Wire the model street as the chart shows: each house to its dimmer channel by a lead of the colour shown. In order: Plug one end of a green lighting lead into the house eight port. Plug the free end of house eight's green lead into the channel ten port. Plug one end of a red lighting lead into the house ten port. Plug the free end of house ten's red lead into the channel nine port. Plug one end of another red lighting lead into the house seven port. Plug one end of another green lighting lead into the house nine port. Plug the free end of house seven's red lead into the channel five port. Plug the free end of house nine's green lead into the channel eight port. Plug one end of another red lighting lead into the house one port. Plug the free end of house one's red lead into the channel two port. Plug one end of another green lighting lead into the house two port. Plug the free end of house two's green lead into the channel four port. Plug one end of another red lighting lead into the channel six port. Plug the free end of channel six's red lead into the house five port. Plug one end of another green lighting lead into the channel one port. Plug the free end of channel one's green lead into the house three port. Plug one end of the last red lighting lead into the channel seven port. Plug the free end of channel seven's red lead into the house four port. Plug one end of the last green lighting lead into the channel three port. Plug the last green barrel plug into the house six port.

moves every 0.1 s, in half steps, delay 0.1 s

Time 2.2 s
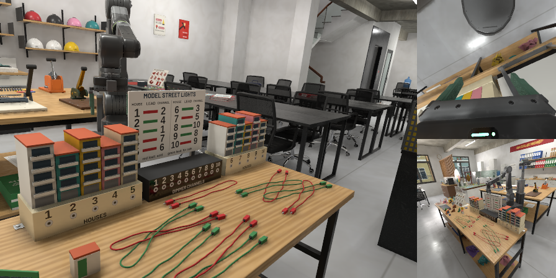C515 R415545505500600500592500540110e396450589

R496372504
R498378502
R500390502
R500418502
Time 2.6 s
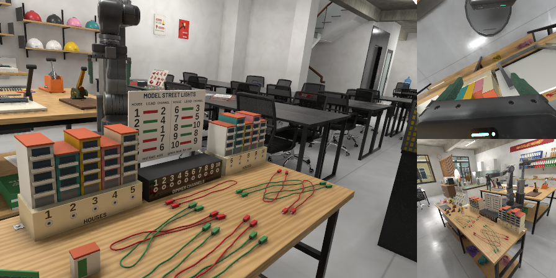C515 R415522506500600500592500540110e394449595

R500446500
R500474500
hold
hold
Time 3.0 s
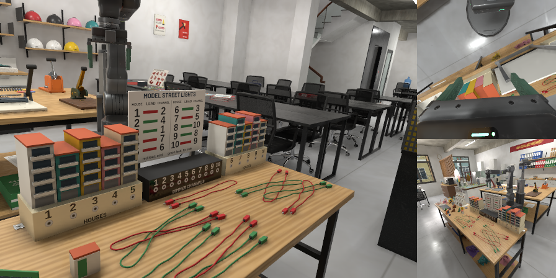C515 R415512506500600500592500540110e393449596

hold
B499505503
B498515509
B497526516
B495536523
